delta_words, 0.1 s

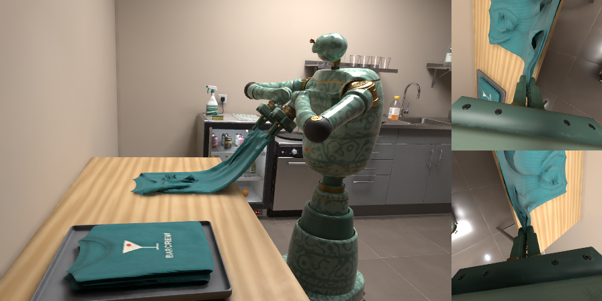R 160 279 1607, -60 79 -12, -78 -61 -14, 4. L 198 278 1404, -61 78 -11, 77 62 16, 5. Base. Camera 523, 1 24 97, 100 -5 0

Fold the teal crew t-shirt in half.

R right 10 up 21 away 3 tipaway 1 tipright 5 close 4 L right 11 up 20 away 2 tipaway 1 tipright 6 close 5 B500500500
